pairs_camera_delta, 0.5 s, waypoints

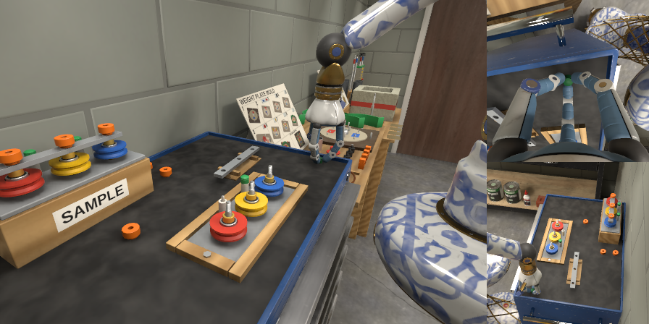R 196 -16 720, -1 91 41, 35 39 -86, 13, tips 0 -14 148, 13 7 148, -12 7 148. Base. Camera 295, 1 -91 -41

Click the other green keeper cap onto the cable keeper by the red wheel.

position x=-13 y=-8 z=-15 rotation rx=+0.0 ry=+0.9 rz=+0.4 grip=-13 thumb thumb_x=+0 thumb_y=+4 thumb_z=-3 index index_x=-6 index_y=-4 index_z=-4 middle middle_x=+6 middle_y=-3 middle_z=-4 | base forward=+0 left=+0 turn_left=+0.0
